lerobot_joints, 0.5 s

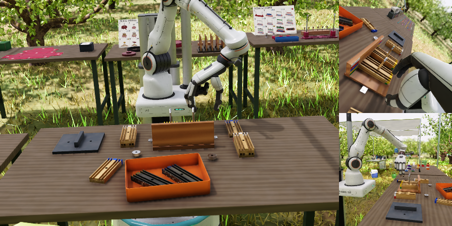R joints -44 17 106 -59 103 110, 453 217 113, 1 -1 -100, 1 -100 1, 70, tips 21 21 177, 33 112 178, 9 112 178, -14 57 94, -31 55 85. Torso joints 482. Base. Camera 2033 118 667, -94 -3 -34, -2 100 -5
{"j1.pos": -43.7, "j2.pos": 16.9, "j3.pos": 105.5, "j4.pos": -59.0, "j5.pos": 103.1, "j6.pos": 110.3, "grip.pos": 51, "thumb_x.pos": 21.2, "thumb_y.pos": 21.3, "thumb_z.pos": 176.6, "index_x.pos": 33.4, "index_y.pos": 112.2, "index_z.pos": 178.2, "middle_x.pos": 9.3, "middle_y.pos": 112.1, "middle_z.pos": 178.3, "ring_x.pos": -14.1, "ring_y.pos": 57.1, "ring_z.pos": 93.8, "little_x.pos": -30.5, "little_y.pos": 55.4, "little_z.pos": 84.9, "t1.pos": 482.5, "forward.pos": 0.0, "left.pos": 0.0, "turn_left.pos": 0.0}

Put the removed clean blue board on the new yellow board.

{"j1.pos": -51.6, "j2.pos": 30.2, "j3.pos": 92.4, "j4.pos": -56.1, "j5.pos": 106.3, "j6.pos": 114.2, "grip.pos": 51, "thumb_x.pos": 21.3, "thumb_y.pos": 21.6, "thumb_z.pos": 176.6, "index_x.pos": 33.4, "index_y.pos": 112.4, "index_z.pos": 178.2, "middle_x.pos": 9.3, "middle_y.pos": 112.3, "middle_z.pos": 178.3, "ring_x.pos": -14.1, "ring_y.pos": 57.1, "ring_z.pos": 94.0, "little_x.pos": -30.3, "little_y.pos": 55.3, "little_z.pos": 84.7, "t1.pos": 482.5, "forward.pos": -0.1, "left.pos": 0.1, "turn_left.pos": 0.0}
